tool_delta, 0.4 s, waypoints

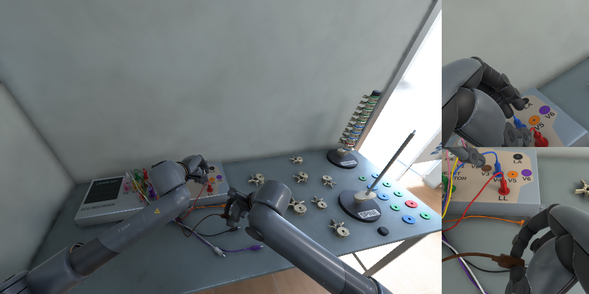R 19 545 331, -50 84 -22, 9 30 95, 0, tips 16 34 107, 25 57 108, 6 45 63, -14 43 56. L -61 484 463, 31 92 23, 0 25 -97, 23, tips 17 -27 123, 25 -66 124, 6 -67 124, -13 -40 66. Base. Camera 668, 0 61 80, 100 0 0

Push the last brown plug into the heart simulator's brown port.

R550562484515516482499t503511495i499491495m500500500r500500500 L501526470510533498501t500500500i500500500m500500500r500500499 B500500500
